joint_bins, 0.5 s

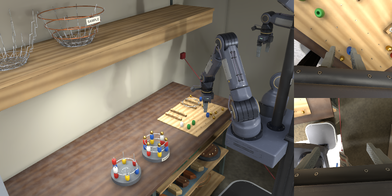R joints -17 -19 -22 103 -27 93 -6, 278 -377 377, 0 0 -100, 0 -100 0, 110. L joints -43 46 -22 111 -5 33 73, 406 41 87, 1 1 -100, 68 -74 0, 36. Torso joints 565. Base. Camera -429 1287 993, 65 -59 -48, -69 -73 -4

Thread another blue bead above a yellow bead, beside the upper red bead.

128 128 128 128 128 128 128 255 121 146 133 118 134 124 138 82 128 128 128 128
